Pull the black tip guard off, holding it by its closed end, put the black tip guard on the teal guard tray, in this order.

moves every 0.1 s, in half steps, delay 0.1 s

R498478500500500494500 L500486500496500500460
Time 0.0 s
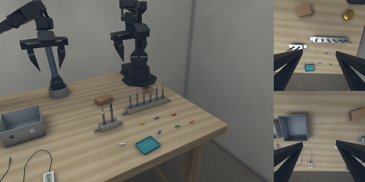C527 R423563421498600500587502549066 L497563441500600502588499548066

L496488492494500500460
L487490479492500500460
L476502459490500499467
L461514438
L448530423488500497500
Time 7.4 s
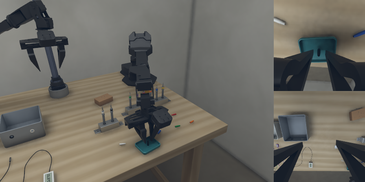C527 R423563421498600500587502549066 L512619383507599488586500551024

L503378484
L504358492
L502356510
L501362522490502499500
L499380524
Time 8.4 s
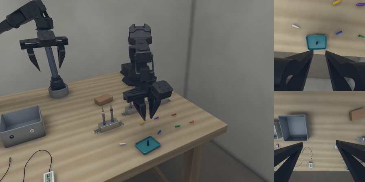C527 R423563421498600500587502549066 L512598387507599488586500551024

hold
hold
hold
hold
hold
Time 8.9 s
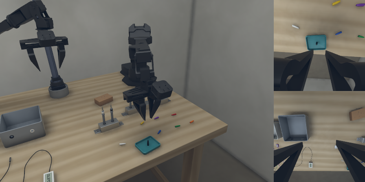C527 R423563421498600500587502549066 L512598387507599488586500551024

hold
hold
hold
hold
hold
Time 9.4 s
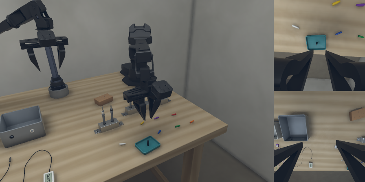C527 R423563421498600500587502549066 L512598387507599488586500551024

done
